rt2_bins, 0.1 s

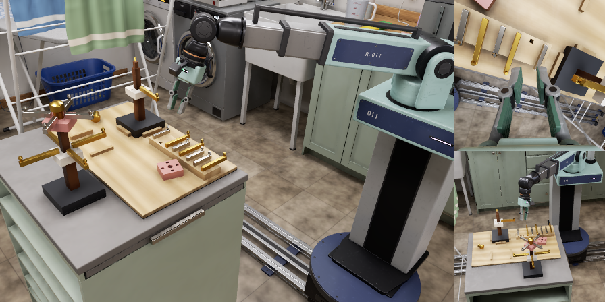R 606 -431 138, 31 -13 -94, 40 -88 25, 20. Base. Camera 1222 390 635, -60 -60 -53, -72 69 4

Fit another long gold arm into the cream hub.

0 131 130 114 143 120 109 202 128 128 128
